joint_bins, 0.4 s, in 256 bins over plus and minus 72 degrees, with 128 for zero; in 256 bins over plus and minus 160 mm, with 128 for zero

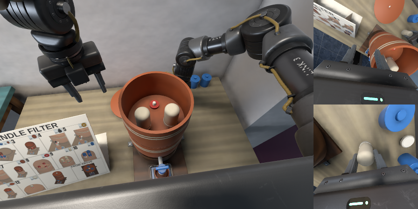R joints 88 15 -126 79 -54 5 -99, 562 -183 69, 0 0 -100, 97 -26 0, 44. L joints 144 15 -125 131 -43 29 -137, 380 131 402, 0 0 -100, 36 -93 0, 54. Torso joints 734. Base. Head -7 57. Camera 120 -9 716, 54 -7 -84, -13 -99 0

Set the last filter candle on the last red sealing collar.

132 129 130 132 125 129 130 89 128 128 128 128 128 128 128 126 128 128 128 128 128 128
